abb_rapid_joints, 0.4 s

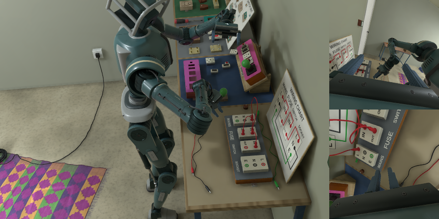R joints 76 50 -104 134 41 -75 150, 370 -144 950, 41 8 -91, -76 -53 -38, 21. L joints 42 30 -21 102 -59 75 -41, 431 59 1230, -15 -99 -7, -98 14 14, 110. Torso joints 486. Base. Camera 200 -1568 2320, -5 73 -68, 100 -2 -9
T_ROB_R: MoveAbsJ [75.6,49.6,-103.9,134.2,41.0,-75.2,150.4], vmax, fine, tool0;
T_ROB_R: g_MoveTo 20.9;
T_ROB_L: MoveAbsJ [41.9,30.3,-21.2,102.1,-59.0,74.9,-41.5], vmax, fine, tool0;
T_ROB_L: g_MoveTo 110.0;
Set_torso [486.5];
Set_base [0.0,0.0,0.0];

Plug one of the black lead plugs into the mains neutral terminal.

T_ROB_R: MoveAbsJ [66.1,55.3,-100.2,132.5,45.3,-54.6,160.8], vmax, fine, tool0;
T_ROB_L: MoveAbsJ [41.9,30.3,-21.3,102.1,-59.0,74.9,-41.4], vmax, fine, tool0;
Set_base [0.1,0.0,0.0];
